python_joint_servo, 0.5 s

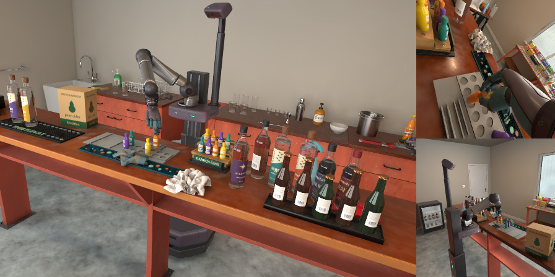R joints 58 56 75 109 -61 30 0, 537 47 126, 0 0 -100, 76 65 0, 10, tips 15 34 125, 24 58 126, 6 59 125, -9 40 61, -21 40 55. Torso joints 858. Base. Camera 1826 819 674, -88 -32 -35, -37 92 9
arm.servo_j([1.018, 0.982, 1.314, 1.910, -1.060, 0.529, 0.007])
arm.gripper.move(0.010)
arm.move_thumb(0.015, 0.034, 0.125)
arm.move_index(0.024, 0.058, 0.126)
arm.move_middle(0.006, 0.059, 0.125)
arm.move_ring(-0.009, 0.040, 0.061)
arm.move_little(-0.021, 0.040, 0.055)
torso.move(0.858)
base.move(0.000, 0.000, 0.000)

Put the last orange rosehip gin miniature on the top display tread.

arm.servo_j([0.930, 0.643, 1.488, 2.021, -0.945, 0.542, 0.368])
arm.gripper.move(0.000)
arm.move_thumb(0.016, 0.043, 0.122)
arm.move_index(0.023, 0.054, 0.124)
arm.move_middle(0.006, 0.056, 0.124)
arm.move_ring(-0.010, 0.041, 0.058)
arm.move_little(-0.021, 0.041, 0.052)
torso.move(0.857)
